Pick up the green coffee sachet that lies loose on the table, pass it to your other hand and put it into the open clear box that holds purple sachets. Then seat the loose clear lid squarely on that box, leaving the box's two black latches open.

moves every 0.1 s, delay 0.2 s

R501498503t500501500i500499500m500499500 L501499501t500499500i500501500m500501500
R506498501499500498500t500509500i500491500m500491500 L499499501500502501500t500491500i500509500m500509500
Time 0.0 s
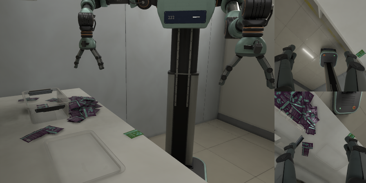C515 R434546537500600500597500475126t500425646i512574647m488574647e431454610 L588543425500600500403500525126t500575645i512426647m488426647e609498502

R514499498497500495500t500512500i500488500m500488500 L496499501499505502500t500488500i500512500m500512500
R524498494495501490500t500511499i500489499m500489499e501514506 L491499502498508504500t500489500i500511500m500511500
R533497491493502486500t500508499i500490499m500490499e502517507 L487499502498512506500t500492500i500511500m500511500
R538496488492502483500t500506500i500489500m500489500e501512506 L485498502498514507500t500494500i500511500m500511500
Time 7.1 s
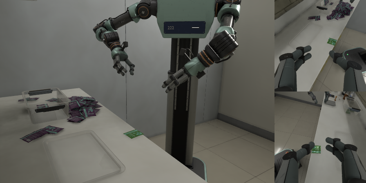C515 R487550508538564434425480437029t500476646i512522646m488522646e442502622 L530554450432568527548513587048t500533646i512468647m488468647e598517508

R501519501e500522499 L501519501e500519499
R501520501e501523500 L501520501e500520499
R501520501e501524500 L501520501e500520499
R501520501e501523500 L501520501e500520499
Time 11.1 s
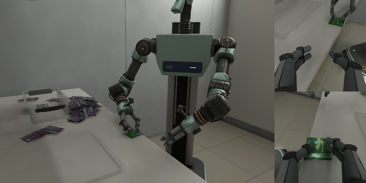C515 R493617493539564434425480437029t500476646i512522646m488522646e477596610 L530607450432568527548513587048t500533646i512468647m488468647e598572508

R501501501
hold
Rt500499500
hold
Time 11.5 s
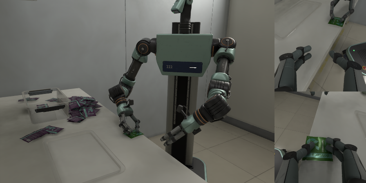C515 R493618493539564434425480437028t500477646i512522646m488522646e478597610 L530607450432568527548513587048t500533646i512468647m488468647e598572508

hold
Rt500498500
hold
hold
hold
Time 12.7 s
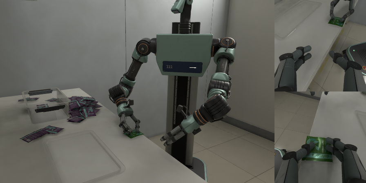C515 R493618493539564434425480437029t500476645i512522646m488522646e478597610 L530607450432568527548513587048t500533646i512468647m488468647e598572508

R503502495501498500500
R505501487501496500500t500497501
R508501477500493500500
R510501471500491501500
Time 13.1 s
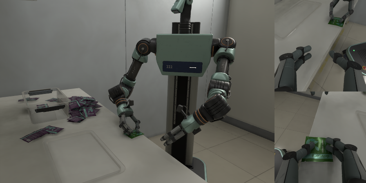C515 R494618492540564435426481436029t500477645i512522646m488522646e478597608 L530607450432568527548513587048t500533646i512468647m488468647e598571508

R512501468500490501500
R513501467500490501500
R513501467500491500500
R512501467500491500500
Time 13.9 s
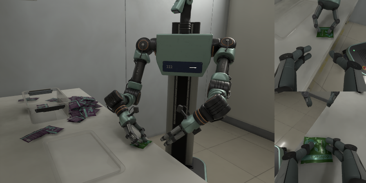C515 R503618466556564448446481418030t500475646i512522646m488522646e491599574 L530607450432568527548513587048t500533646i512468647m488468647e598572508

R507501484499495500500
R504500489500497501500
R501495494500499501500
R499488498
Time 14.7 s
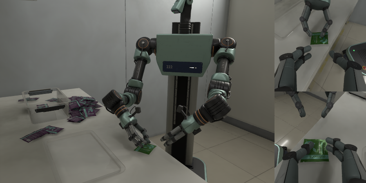C515 R505612456561564453453482413030t500475646i512522646m488522646e492592559 L530607450432568527548513587048t500533646i512468647m488468647e598572508

R466462518499505493500
R466467525497508493500
R470471533496510492500
R476472540495511492500
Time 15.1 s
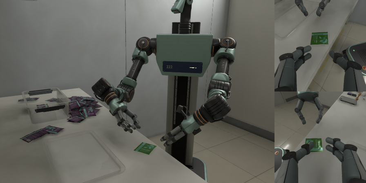C515 R493597462563559449447485417030t500475645i512522646m488522646e480590562 L530607450432568528548513587048t500533646i512468647m488468647e598572508

R485472545495511492500
R493471546496510491500
R500472541498508491500
R504473534500507493500
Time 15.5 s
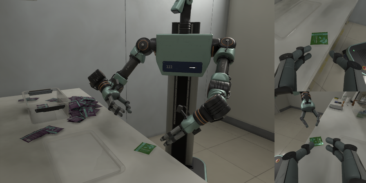C515 R484585478560548436433487427030t500475645i512522646m488522646e462587585 L530607450432568528548513587048t500533646i512468647m488468647e598572508

R508477526502505494500
R510480521503504494500
R510485515503503495500
R509490511502502496500
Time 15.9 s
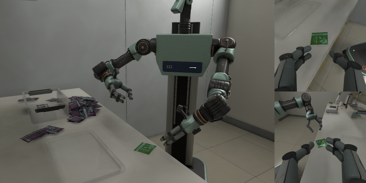C515 R486575491558543431425494434030t500475645i512522646m488522646e444568607 L530607450432568527548513587048t500533646i512468647m488468647e598572508

R506494507
R503497504500500499500
hold
hold
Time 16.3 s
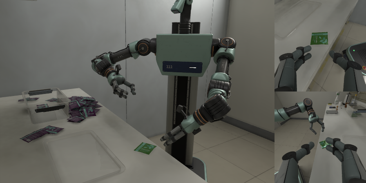C515 R489572494558542431424500436030t500475645i512522646m488522646e437553612 L530607450432568527548513587048t500533646i512468647m488468647e598571508

Rt500495500i500506500m500506500 L495501503t500502500i500498500m500498500
Rt500490500i500512500m500512500 L489504506
L481507509
Rt500494500 L476509510
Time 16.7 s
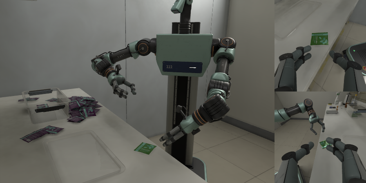C515 R489572494558542431424500436035t500473646i512525646m488525646e437553612 L528608450432568527548513587049t500534646i512468647m488468647e597571508

L473509511
L474509511
L480510509
L486510507
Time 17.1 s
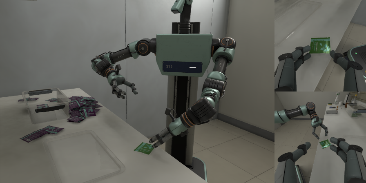C515 R489572494558542431424500436052t500465646i512534646m488534646e437553612 L517612455432568528549513586051t500535646i512467647m488467647e592570510

L492509505
L496508503
L499505501
L500503501
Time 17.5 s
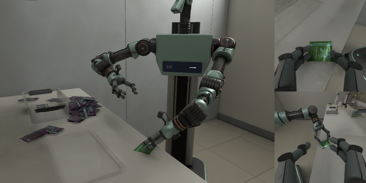C515 R489572494558542431424500436052t500465646i512534646m488534646e437553612 L512617457432568528548513586051t500535646i512467647m488467647e589568511

hold
hold
hold
hold
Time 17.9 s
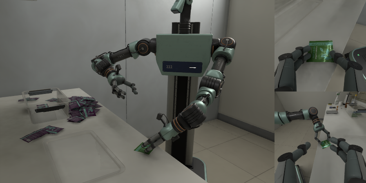C515 R489572494558542431424500436052t500465646i512534646m488534646e437553612 L511618457432568527548513587051t500535646i512467647m488467647e588568511

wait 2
L501500501t500495500i500505500m500505500
L501501501
L501501501t500495500i500505500m500505500
Lt500494500i500505500m500505500
L502500501499501500500i500505500m500505500
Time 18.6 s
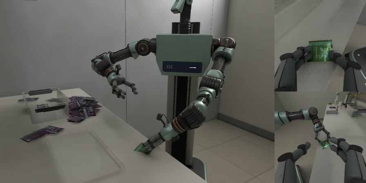C515 R489572494558542431424500436052t500465646i512534646m488534646e437553612 L511619457432568527548513586044t500531646i512470647m488470647e588568510

L502500501498502501500t500494500i500505500m500505500
L501500501498502501500t500494500i500505500m500505500
L501500501498502501500t500495500i500505500m500505500
L501500501498502501500t500495500i500505500m500505500
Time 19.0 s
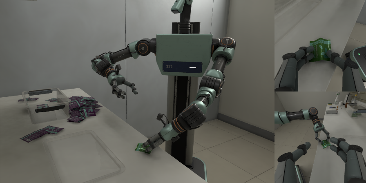C515 R489572494558542431424500436052t500465646i512534646m488534646e437553612 L511619457432568528550515585032t500525646i512476647m488475647e589567510

L501500502497502501500t500495500i500505500m500506500
L502500502497503501500t500495500i500505500m500506500
L502500502497504501500t500495500i500505500m500506500
L501500502497504501500t500495500i500505500m500507499
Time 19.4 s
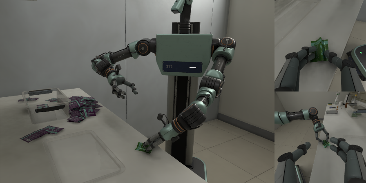C515 R489572494558542431424500436052t500465646i512534646m488534646e437553612 L511619457432568527552519583021t500518646i512482647m488479647e589568510

L501500502496504502500t500495500i500505500m500507499
L501500503495505502500t500495500i500505500m500507499
L502500502495505502500t500495500i500505500m500506500
L502500502495505502500t500495500i500505500m500506500
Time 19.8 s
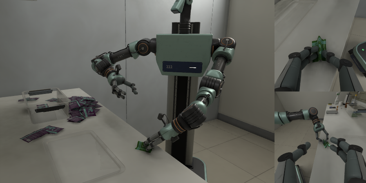C515 R489572494558542431424500436052t500465646i512534646m488534646e437553612 L511619457432568527556525579010t500512646i512488647m488484647e589568510

L502499502496505502500t500495500i500506500m500506500
L501499502t500495500i500506500m500507499
L501499501499501500500t500494500i500506500m500508499
Li500507499m500508499
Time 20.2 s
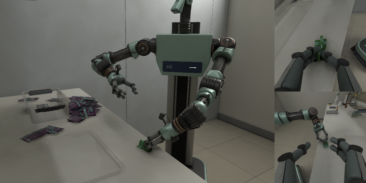C515 R489572494558542431424500436052t500465646i512534646m488534646e437553612 L511619457432568528561531573000t500507646i512493647m488488648e589568511

Lt500498499m500509499
Li500505497m500510498
L501500502t500493497i500508497m500507497
Lt500489496i500510496m500509496
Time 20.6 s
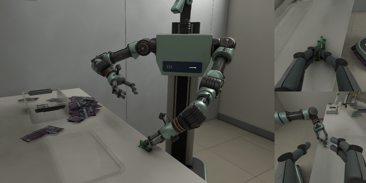C515 R489572494558542431424500436052t500465646i512534646m488534646e437553612 L511618457432568527561532573000t500507647i512493649m488491649e589568511

Lt500486494i500512495m500510495
Lm500511495
Li500513494
hold
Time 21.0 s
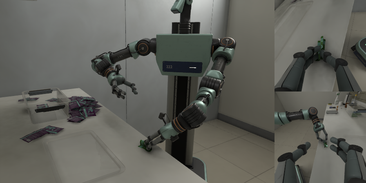C515 R489572494558542431424500436052t500465646i512534646m488534646e437553612 L511618457432568527561532573000t500506647i512493649m488492649e589568511

hold
hold
hold
hold
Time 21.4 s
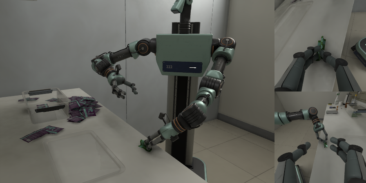C515 R489572494558542431424500436052t500465646i512534646m488534646e437553612 L511618457432568527561532573000t500505647i512492649m488492648e589568511

hold
hold
hold
hold
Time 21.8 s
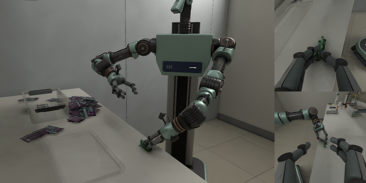C515 R489572494558542431424500436052t500465646i512534646m488534646e437553612 L511618457432568527561532573000t500505647i512492649m488492648e589568511

hold
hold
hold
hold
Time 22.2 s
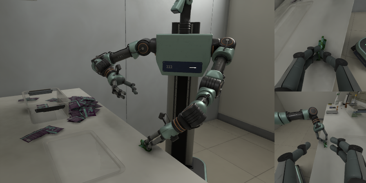C515 R489572494558542431424500436052t500465646i512534646m488534646e437553612 L511618457432568527561532573000t500505646i512492649m488492648e589568511

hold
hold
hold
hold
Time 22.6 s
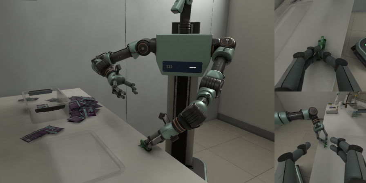C515 R489572494558542431424500436052t500465646i512534646m488534646e437553612 L511618457432568527561532573000t500505646i512492649m488492648e589568511

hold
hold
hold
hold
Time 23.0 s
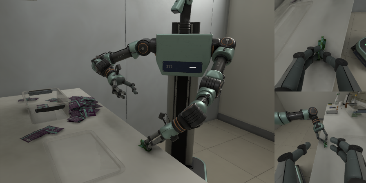C515 R489572494558542431424500436052t500465646i512534646m488534646e437553612 L511618457432568527561532573000t500505646i512492649m488492648e589568511

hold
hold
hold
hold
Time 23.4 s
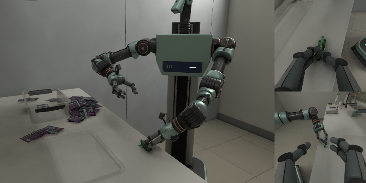C515 R489572494558542431424500436052t500465646i512534646m488534646e437553612 L511618457432568527561532573000t500505646i512492649m488491648e589568511

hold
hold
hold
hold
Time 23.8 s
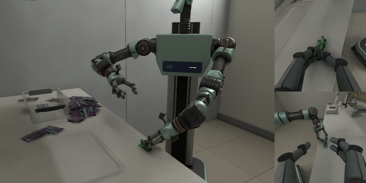C515 R489572494558542431424500436052t500465646i512534646m488534646e437553612 L511618457432568527561532573000t500504646i512492649m488491648e589568511

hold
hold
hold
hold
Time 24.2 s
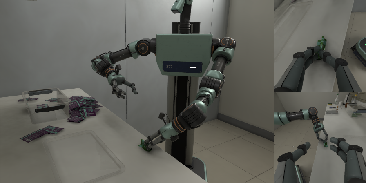C515 R489572494558542431424500436052t500465646i512534646m488534646e437553612 L511618457432568527561532573000t500504646i512492649m488491648e589568511

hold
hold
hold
R503500499 L503495500
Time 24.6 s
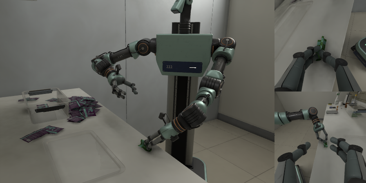C515 R489572494558542431424500436052t500465646i512534646m488534646e437553612 L511618457432568527561532573000t500504646i512492649m488491648e589568511

R505501497 L505488498500500501500
R507503494 L507481497501499502500t500490496i500513495m500510496
R508504492 L509475498502498503500t500493497i500511495m500508496
R511506490 L511467499504496504500t500494498i500511496m500507497
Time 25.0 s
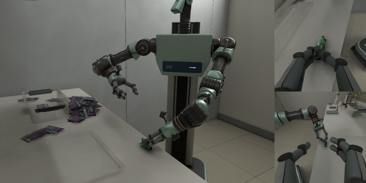C515 R490572493558542431424500435052t500465646i512534646m488534646e439558611 L512616456432568527561532573000t500504646i512491649m488491649e589569511

R514508487 L511460499506494505500
R517510482 L511456500507493507500
R520512479 L511459502507493507500t500493497i500511495m500508496
R519511481 L511465502506494506500t500492496i500512494m500509496
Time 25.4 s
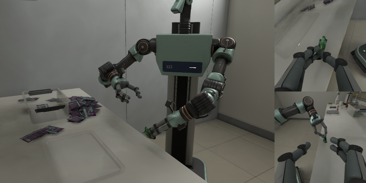C515 R494575488559542431424500435052t500465646i512534646m488534646e450577604 L516601455426562526554530579000t500504646i512491650m488491649e591572512

R516508485 L509472503505495505500t500491496i500513494m500510496
R511505490 L506478503504496504500t500492497i500512495m500509496
R508504493 L504485503503498503500t500494498i500511496m500508497
L503492502501499502500
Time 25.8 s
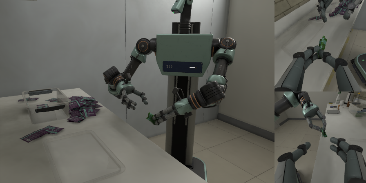C515 R501580480559542431424500435052t500465646i512534646m488534646e468592592 L520588456419554524544528585000t500504646i512491650m488491648e594576514

R502500499
L501499501i500511495
R501499501
hold
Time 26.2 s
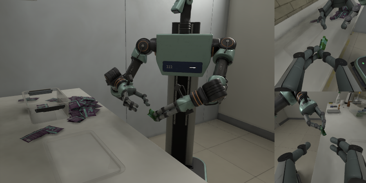C515 R502581478558542431424500435052t500465646i512534646m488534646e473595589 L521585456418551524542527587000t500504646i512491650m488491649e595577514

hold
hold
L500499500
hold
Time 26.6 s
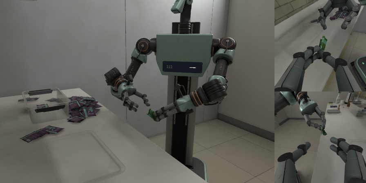C515 R502581479558542431424500436052t500465646i512534646m488534646e473595589 L520585456418551524542527587000t500504646i512491650m488491649e595577514

hold
hold
hold
hold
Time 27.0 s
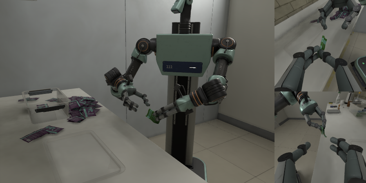C515 R502581479558542431424500436052t500465646i512534646m488534646e473595589 L520585456418551524542527587000t500504646i512491650m488491649e595577514

hold
hold
hold
hold
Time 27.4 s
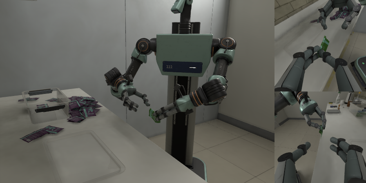C515 R502581479558542431424500436052t500465646i512534646m488534646e473595589 L520585456418551524542527587000t500504646i512491650m488491649e595577514

hold
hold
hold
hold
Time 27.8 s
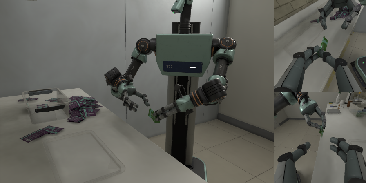C515 R502581479558542431424500436052t500465646i512534646m488534646e473595589 L520585456418551524542527587000t500504646i512491650m488491649e595577514

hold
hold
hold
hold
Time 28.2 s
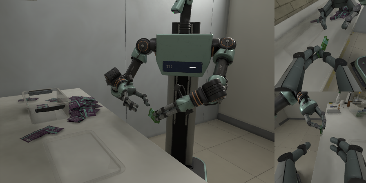C515 R502581479558542431424500436052t500465646i512534646m488534646e473595589 L520585456418551524542527587000t500505646i512491650m488490649e595577514

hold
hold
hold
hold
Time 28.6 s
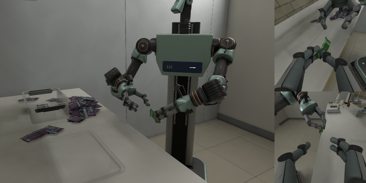C515 R502581479558542431424500436052t500465646i512534646m488534646e473595589 L520585456418551524542527587000t500505646i512491650m488491649e595577514

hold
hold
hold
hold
